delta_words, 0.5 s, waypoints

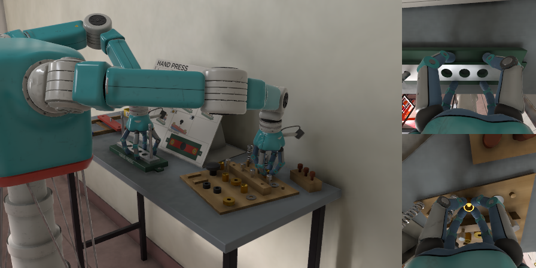R 184 476 1079, -1 100 7, -56 5 -82, 14, tips 0 -14 121, 14 0 121, 0 14 121, -14 0 121. L -194 477 1235, 0 100 0, 99 0 -12, 68, tips 0 40 123, 41 0 123, 0 -41 123, -41 0 123. Base. Camera 506, 0 32 95, 100 1 0

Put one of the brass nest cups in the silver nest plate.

R left 1 up 19 tipaway 0 close 14t500505497i491500495m500492496r510500495 L up 17 near 1 tipaway 0 open 1t500500500i500500500m500500500r498500501 B500500500
